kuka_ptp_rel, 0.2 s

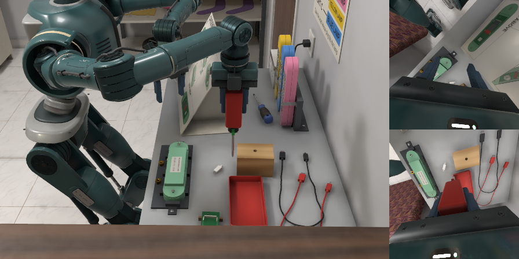R joints 113 46 -105 89 -74 93 -47, 501 -261 1032, 0 0 -100, 100 -4 0, 42. L joints 96 4 -90 107 96 -89 47, 313 -65 954, -1 0 -100, 83 56 -1, 66. Torso joints 360. Base. Camera 468 -1212 1638, -6 81 -58, 100 5 -3

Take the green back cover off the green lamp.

R: PTP_REL {A1 -2.40, A2 -7.08, A3 0.71, A4 -9.99, A5 0.00, A6 -0.27, A7 -2.82}
R: GRIP(31.8)
L: PTP_REL {A1 -2.45, A2 -7.04, A3 -1.75, A4 -7.23, A5 -2.84, A6 1.34, A7 -9.71}
